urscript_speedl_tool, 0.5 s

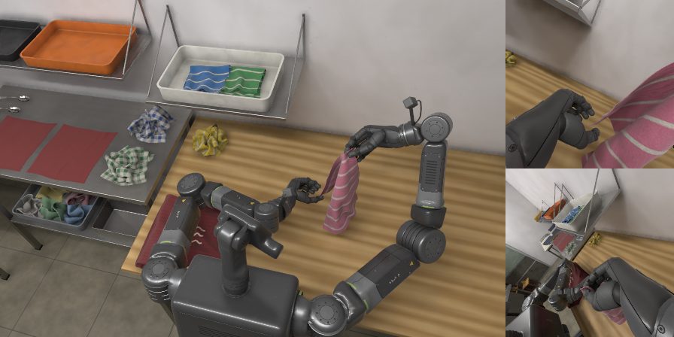R 175 902 757, -82 36 -45, -35 31 88, 0, tips 15 44 122, 21 56 125, 4 55 125, -12 52 122, -28 54 109. L 92 1109 782, 87 47 16, 18 0 -98, 26, tips 15 -27 124, 21 -67 125, 4 -69 125, -13 -69 122, -27 -71 110. Base. Camera 1293, -8 78 63, 99 10 0

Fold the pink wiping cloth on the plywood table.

speedl(in_tool([0.000, 0.000, 0.000, 0.00, 0.00, 0.00]), a=5) # right
rq_move(255) # right
set_thumb([0.000, 0.000, 0.000]) # right
set_index([0.000, 0.000, 0.000]) # right
set_middle([0.000, 0.000, 0.000]) # right
set_ring([0.000, 0.000, 0.000]) # right
set_little([0.000, 0.000, 0.000]) # right
speedl(in_tool([0.008, -0.006, 0.020, 0.00, 0.00, 0.00]), a=5) # left
rq_move(183) # left
set_thumb([0.001, 0.003, 0.000]) # left
set_index([0.000, 0.000, 0.000]) # left
set_middle([0.000, 0.002, 0.000]) # left
set_ring([0.000, 0.000, 0.000]) # left
set_little([0.000, 0.000, 0.000]) # left
set_base([0.000, 0.000, 0.000])
